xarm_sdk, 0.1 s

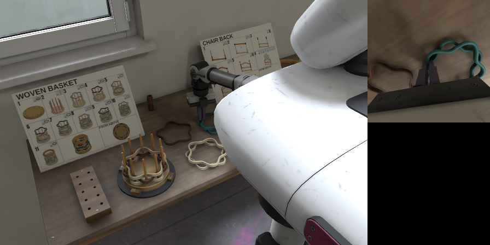R 895 -171 27, -1 -1 -100, -25 -97 1, 5. Base. Camera -59 389 813, 72 -36 -59, -47 -88 -5
arm.set_servo_cartesian([895.1, -170.6, 27.4, 179.3, 0.4, -14.4])
arm.set_gripper_position(41)
base.move(0.0, 0.0, 0.0)

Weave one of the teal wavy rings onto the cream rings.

arm.set_servo_cartesian([895.1, -170.5, 27.5, 179.3, 0.4, -14.4])
arm.set_gripper_position(0)
